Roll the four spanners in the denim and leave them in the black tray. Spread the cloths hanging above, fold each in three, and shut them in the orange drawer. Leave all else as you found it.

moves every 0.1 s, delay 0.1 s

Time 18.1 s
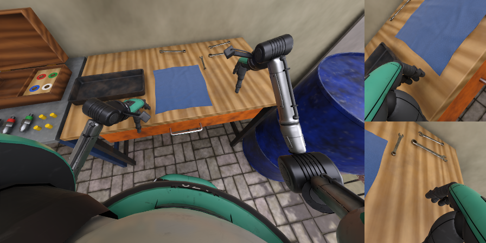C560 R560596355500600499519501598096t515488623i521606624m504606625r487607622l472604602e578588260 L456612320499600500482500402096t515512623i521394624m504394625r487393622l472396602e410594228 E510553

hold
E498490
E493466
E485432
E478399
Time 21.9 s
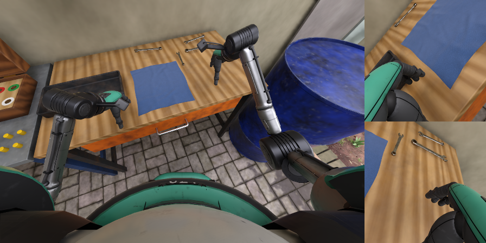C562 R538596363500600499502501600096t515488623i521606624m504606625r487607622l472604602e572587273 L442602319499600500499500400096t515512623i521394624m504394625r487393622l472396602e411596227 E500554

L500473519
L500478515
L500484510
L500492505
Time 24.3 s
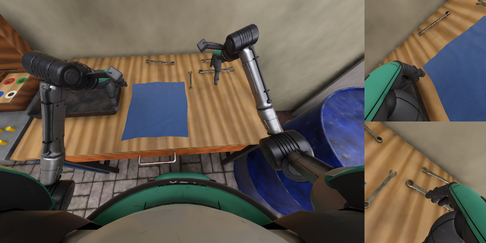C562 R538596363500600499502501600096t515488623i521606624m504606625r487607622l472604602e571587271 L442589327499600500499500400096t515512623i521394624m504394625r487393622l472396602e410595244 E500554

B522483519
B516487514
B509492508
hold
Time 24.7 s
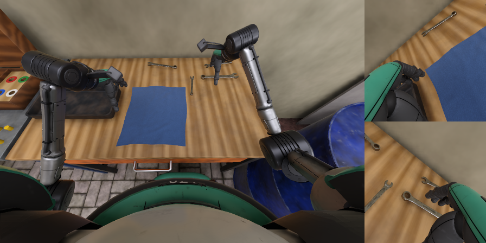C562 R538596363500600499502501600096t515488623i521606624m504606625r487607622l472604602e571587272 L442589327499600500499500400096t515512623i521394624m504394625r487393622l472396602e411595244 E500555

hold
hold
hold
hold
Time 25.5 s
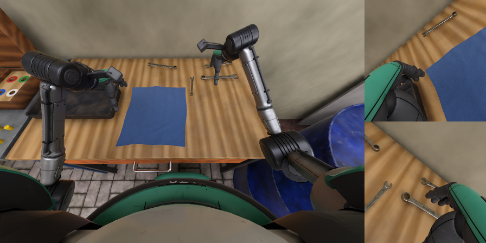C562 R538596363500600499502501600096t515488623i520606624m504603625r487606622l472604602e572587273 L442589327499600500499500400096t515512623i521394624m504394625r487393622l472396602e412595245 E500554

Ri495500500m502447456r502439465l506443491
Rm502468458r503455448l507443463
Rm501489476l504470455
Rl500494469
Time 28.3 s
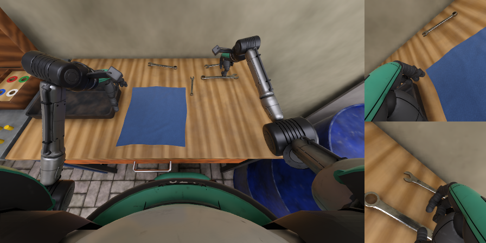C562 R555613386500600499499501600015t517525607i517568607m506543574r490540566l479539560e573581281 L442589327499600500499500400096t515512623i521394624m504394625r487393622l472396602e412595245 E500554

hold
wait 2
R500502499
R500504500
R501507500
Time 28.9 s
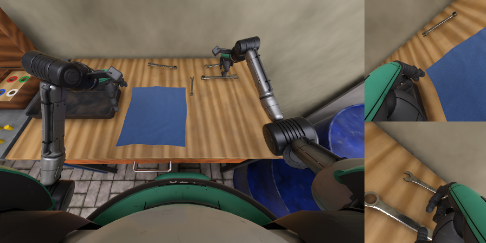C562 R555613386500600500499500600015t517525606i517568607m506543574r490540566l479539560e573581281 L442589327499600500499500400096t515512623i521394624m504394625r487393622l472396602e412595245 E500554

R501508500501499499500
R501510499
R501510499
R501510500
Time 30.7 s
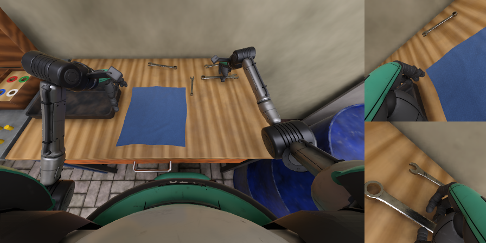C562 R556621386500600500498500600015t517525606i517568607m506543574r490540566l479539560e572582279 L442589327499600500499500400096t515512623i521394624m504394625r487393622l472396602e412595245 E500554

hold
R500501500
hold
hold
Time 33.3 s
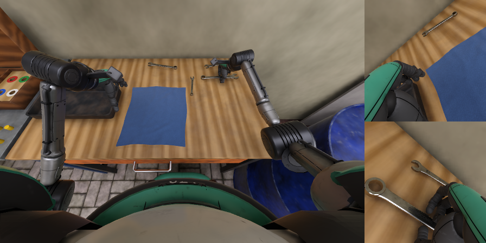C562 R556623386500600501498499600011t517529606i518565607m506543574r490540566l479539560e572583279 L442589327499600500499500400096t515512623i521394624m504394625r487393622l472396602e412595245 E500554

Rt500501500i500496500
Rt500502500i500495500
Rt500503500i500495500
Rt500499500i500499500
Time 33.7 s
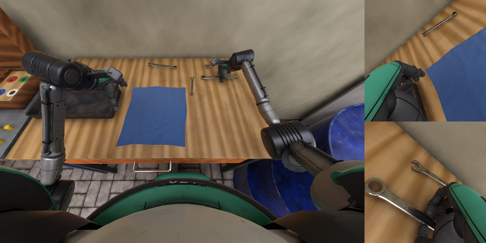C562 R555623386500600501498499600006t517531606i518561608m506543574r490540566l479539560e572583279 L442589327499600500499500400096t515512623i521394624m504394625r487393622l472396602e412595245 E500554

Rt500501499i500498499m500500499r500500498l500500499
Rt501504498i501497498m500500497r500500497l500500497
Rm500500497r500500497l501500497
Rt501504499i501496499m500500497r500500497
Rm500500497r500500497l501500498
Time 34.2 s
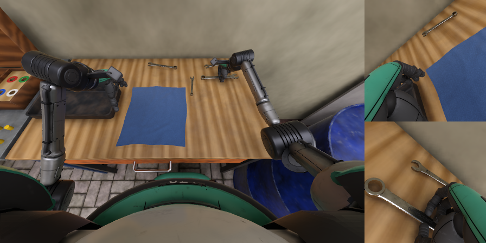C562 R555623386500600501498499600005t518532606i518561607m506543571r490540563l479539557e572583279 L442589327499600500499500400096t515512623i521394624m504394625r487393622l472396602e412595245 E500554

Ri500495499m500500497r500500497l500500498
Rm500500497r500500497l500500498
Rm500500497r500500497l500500498
hold
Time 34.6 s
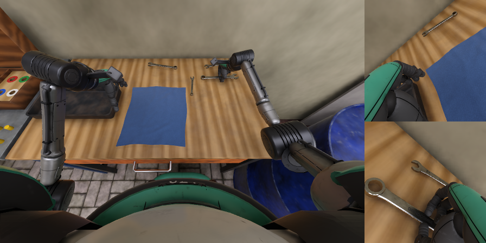C562 R555623386500600501498499600004t518532606i518560608m506543567r491540560l479539554e572583279 L442589327499600500499500400096t515512623i521394624m504394625r487393622l472396602e412595245 E500554

Rt500504498m500500497r500501498l500501498
hold
R500498500
R500495500m500501499r499501499l500501499
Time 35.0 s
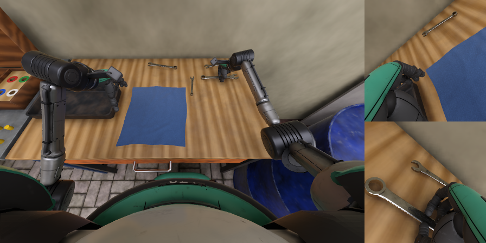C562 R555623386500600501498499600004t518533606i518560608m506543564r491541557l479540552e572583279 L442589327499600500499500400096t515512623i521394624m504394625r487393622l472396602e412595245 E500554

R500492500
R500489500t500502499i501496498m500501500r499502499
R500488500
R500488500m500500502r500500501l500500501
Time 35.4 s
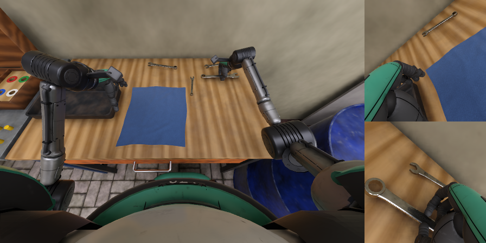C562 R555620385500600500498500600005t518533606i518560608m506544563r490542556l478541551e572582279 L442589327499600500499500400096t515512623i521394624m504394625r487393622l472396602e412595245 E500554

R500489500
R500489500
R500492500
hold
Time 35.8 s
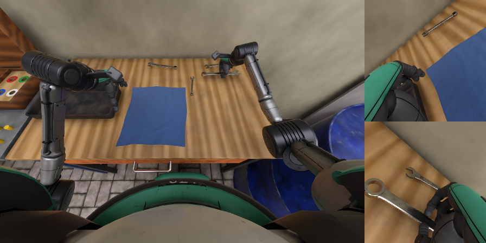C562 R555616386500600501498499600005t518533606i518560608m506544565r490542558l478541552e573582280 L442589327499600500499500400096t515512623i521394624m504394625r487393622l472396602e412595245 E500554

hold
R500499500
hold
R497499498 L497500500
R492498496 L492500501
R487497493 L485499501
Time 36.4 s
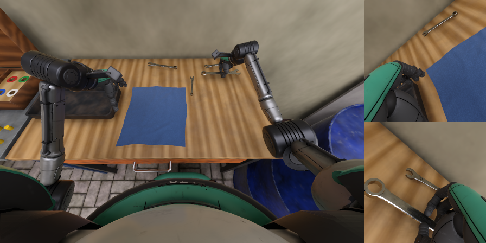C562 R555616385500600500498500600005t518533606i518560608m506544565r490542558l478541552e573582280 L441589328499600500499500400096t515512623i521394624m504394625r487393622l472396602e411595245 E500554

R482495490 L480499502
R478495488 L476500502
R474495487 L473500503
R473496486499501500500 L472500503
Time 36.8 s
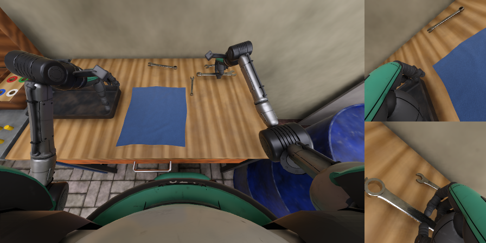C562 R547614381501600501498499600005t518533606i518560608m506544565r490542558l478541552e571584278 L433589329500600500499500400096t515512623i521394624m504394625r487393622l472396602e409594243 E500554

R473495486 L473500503
R473496486e496504497 L475500503
R473496486e502501499 L476499503
R474497486e500501499 L478500503
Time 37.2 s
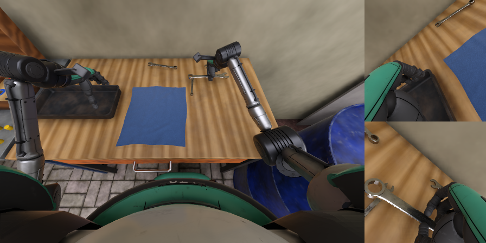C562 R535613375501600500499500600005t518533606i518560608m506544565r490542558l478541552e568586276 L422589330500600500498500400096t515512623i521394624m504394625r487393622l472396602e407593241 E500554

R473497486500500501500e496501499 L480500502
R473498486e499499500 L482500502
R473497486e498499502 L483499502
R474498487500501500500e497498503 L486499502
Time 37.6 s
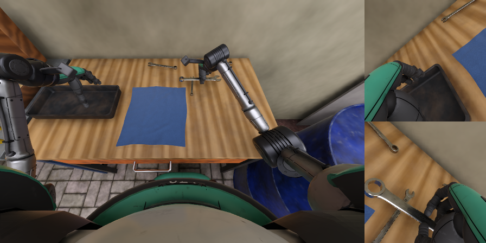C562 R524612370500600500499500600005t518533606i518560608m506544565r490542558l478541552e568587276 L413589331500600500499500400096t515512623i521394624m504394625r487393622l472396602e405592240 E500554

R473499486e498497504 L489500501
R473499486e496497504 L491500501
R472500485e496497505 L492500501
R471499486e495496506 L493499501
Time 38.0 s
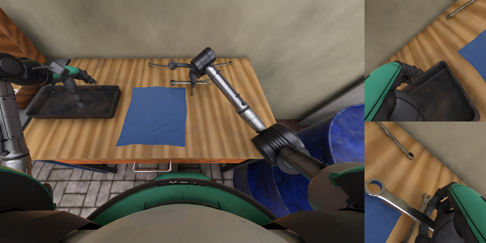C562 R513612364500600500500500600005t518533606i518560608m506544565r490542558l478541552e567586277 L409589332499600500498500400096t515512623i521394624m504394625r487393622l472396602e404591240 E500554

R471499485e496494508 L494499501
R470500484e493495507 L494500501
R470501484e488498505 L495500501
R470501484499501500500e483501502 L495500501
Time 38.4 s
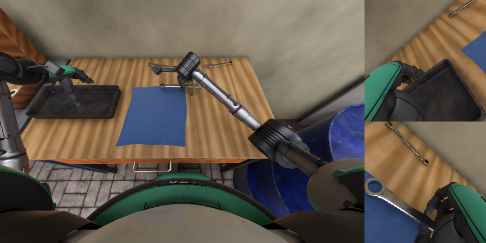C562 R500612358500600500500500600005t518533606i518560608m506544565r490542558l478541552e564584280 L406589333499600500499500400096t515512623i521394624m504394625r487393622l472396602e403590240 E500554

R470501485e481502500 L495499501
R471501486e481501499 L495499500
R472503486e482501498 L496499500
R473502486e482501498 L497500500
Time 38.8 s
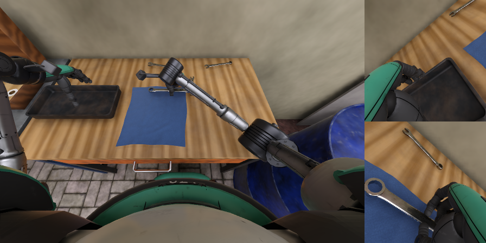C562 R488613352500600499501501600005t518533606i518560608m506544565r490542558l478541552e557584280 L404589333499600500499500400096t515512623i521394624m504394625r487393622l472396602e402590241 E500554

R474503487e483501498 L498500501
R477503489e484500498 L498500501
R479504490e487498501
R483507492e493495504
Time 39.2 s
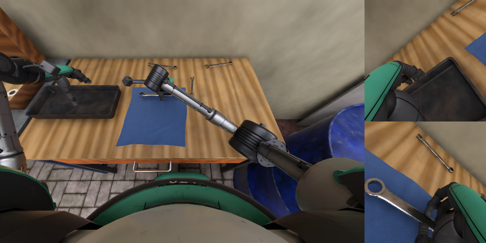C562 R478615347500600499501501600005t518533606i518560608m506544565r490542558l478541552e549585280 L403589334499600500499500400096t515512623i521394624m504394625r487393622l472396602e402590241 E500554

R486512494501500500500e496496504 L500499499
R491516496e498497503
R494516497e500497504
R496511499e502496505
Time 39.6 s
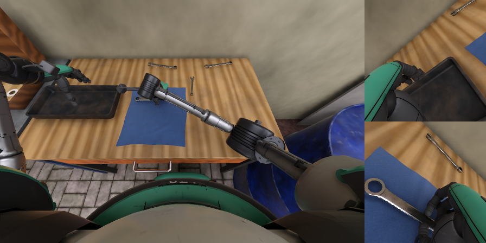C562 R472620345500600500501500600005t518533606i518560608m506544565r490542558l478541552e547583281 L403589333499600500499500400096t515512623i521394624m504394625r487393622l472396602e402590241 E500554

Re501497503
hold
hold
hold
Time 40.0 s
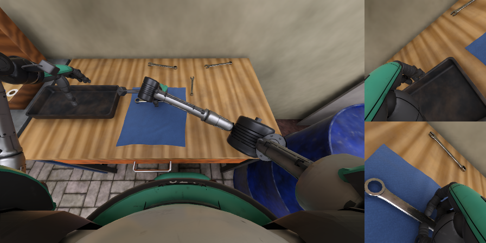C562 R471622345500600500501500600005t518533606i518560608m506544565r490542558l478541552e547582282 L403589333499600500499500400096t515512623i521394624m504394625r487393622l472396602e402590241 E500554

R501500500
R500502500t499502499i500497498
Rt500501500i500499500
Rt500499500i500501500
Rt500498500i500501500 L500500500
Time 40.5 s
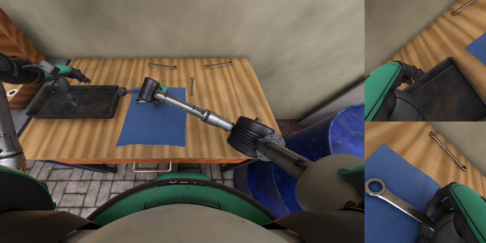C562 R471623345500600500501500600005t517533606i518561608m506544565r490542558l478541552e547582282 L403589333499600500499500400096t515512623i521394624m504394625r487393622l472396602e402590241 E500554

Rt500497501i500502500
Rt500497500i500502499
Rt500497500i500503500
Ri499503500m500500502r500500502l500500501
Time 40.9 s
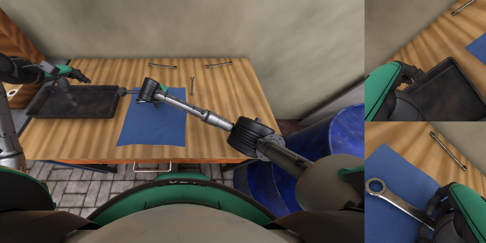C562 R471623345500600500501500600010t518529606i518563608m506544565r490542558l478541552e547582282 L403589333499600500499500400096t515512623i521394624m504394625r487393622l472396602e402590241 E500554

Rm500499505r500498503l501498503
Ri500501500m500500506r500497504l500499503
Rm500500506r500498504l501498503
Rm500500504r500500502l501499503
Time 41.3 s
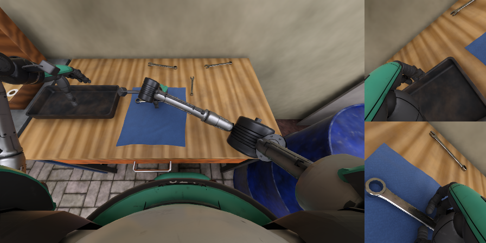C562 R471623345500600500501500600012t518528606i517566608m506544571r490539561l478540555e547582282 L403589333499600500499500400096t515512623i521394624m504394625r487393622l472396602e402590241 E500554

Rr500500502l501499503
R501498500m500500501r500500502
R501491500
R501484500500498500500r500501501l500500501
R501480500500496500500r500501501
